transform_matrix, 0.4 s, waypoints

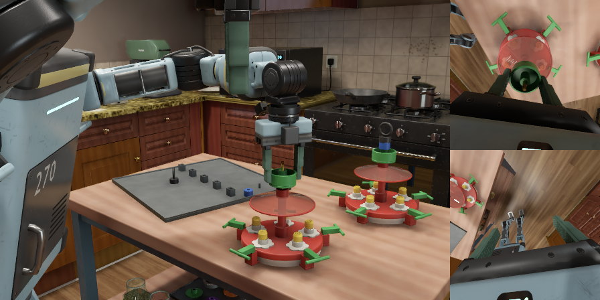R 423 -265 423, 0 0 -100, 0 -100 0, 110. L 538 119 176, 0 0 -100, 97 25 0, 58. Base. Camera 399 -795 473, 2 97 -25, 100 -2 -2
right matrix: 1.000 0.001 -0.001 0.423 0.001 -1.000 0.001 -0.265 -0.001 -0.001 -1.000 0.423; gripper: 0.110
left matrix: -0.247 0.969 -0.001 0.538 0.969 0.247 0.003 0.119 0.004 0.000 -1.000 0.176; gripper: 0.058
base: 0.000 0.000 0.000

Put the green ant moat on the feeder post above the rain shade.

right matrix: 1.000 0.001 -0.002 0.423 0.001 -1.000 0.005 -0.265 -0.002 -0.005 -1.000 0.424
left matrix: -0.251 0.968 0.001 0.538 0.968 0.251 0.003 0.119 0.003 0.002 -1.000 0.166; gripper: 0.054
